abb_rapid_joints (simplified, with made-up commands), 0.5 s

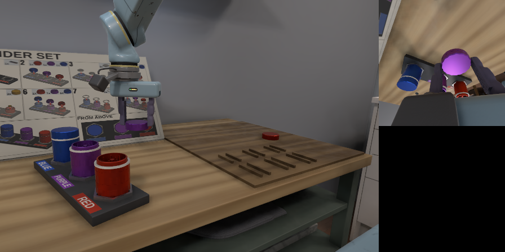R joints -42 52 -31 77 9 69 22, 615 265 98, 0 0 -100, -58 -82 0, 50. Torso joints 505. Base. Camera 73 430 206, 83 -51 -21, -52 -85 2
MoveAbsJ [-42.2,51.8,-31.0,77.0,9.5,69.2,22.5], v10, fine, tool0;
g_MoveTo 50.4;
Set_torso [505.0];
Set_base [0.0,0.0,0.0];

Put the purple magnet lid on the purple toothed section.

MoveAbsJ [-54.2,51.6,-33.4,73.3,8.1,74.6,38.3], v300, fine, tool0;
g_MoveTo 41.3;
